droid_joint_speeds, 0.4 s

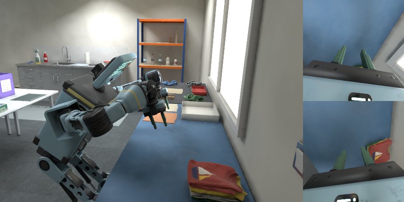R joints 142 44 -82 105 94 -93 -30, 543 -188 234, 34 9 -94, 94 4 34, 45. L joints 139 30 -78 105 89 -98 -12, 527 100 233, 35 -5 -94, 94 6 35, 45. Torso joints 315. Base. Camera 675 -1255 662, -16 95 -27, 99 17 2

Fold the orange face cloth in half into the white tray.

[0.00, 0.00, 0.00, 0.00, 0.00, 0.00, 0.00, 0.59, 0.00, 0.00, 0.00, 0.00, 0.00, 0.00, 0.00, 0.59, 0.000, 0.003, 0.037, -0.002]
